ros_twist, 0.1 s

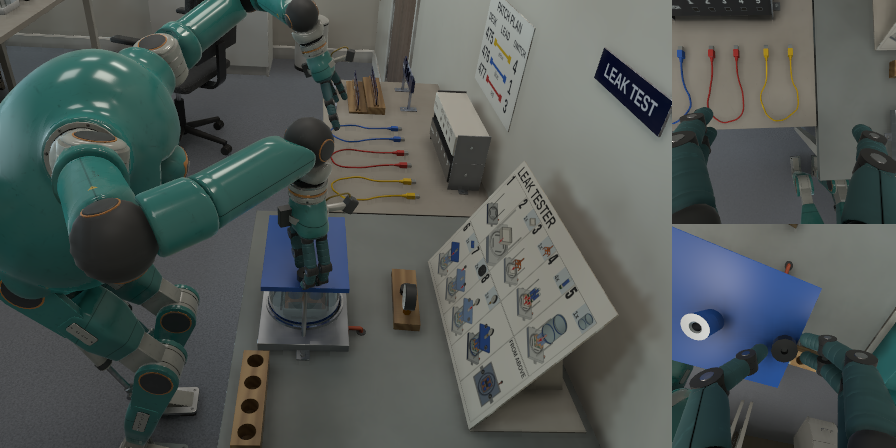R 437 -311 173, 1 0 -100, 39 -92 1, 35, tips 0 -27 145, 12 25 146, -12 26 146. L 502 220 221, 39 -4 -92, -8 -100 1, 126, tips 0 84 140, 12 -83 142, -12 -82 141. Base. Camera 437 -1021 775, 5 81 -58, 100 -2 6

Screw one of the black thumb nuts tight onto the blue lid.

right_twist: {linear: {x: 0.003, y: 0.005, z: -0.006}, angular: {x: -0.02, y: -0.05, z: 2.24}}
right_gripper: {position: 0.035}
right_thumb: {thumb_x: 0.000, thumb_y: 0.000, thumb_z: 0.000}
right_index: {index_x: 0.000, index_y: 0.000, index_z: 0.000}
right_middle: {middle_x: 0.000, middle_y: 0.000, middle_z: 0.000}
left_twist: {linear: {x: 0.000, y: 0.000, z: 0.000}, angular: {x: 0.00, y: 0.00, z: 0.00}}
left_gripper: {position: 0.126}
left_thumb: {thumb_x: 0.000, thumb_y: 0.000, thumb_z: 0.000}
left_index: {index_x: 0.000, index_y: 0.000, index_z: 0.000}
left_middle: {middle_x: 0.000, middle_y: 0.000, middle_z: 0.000}
cmd_vel: {linear: {x: 0.000, y: 0.000}, angular: {z: 0.00}}
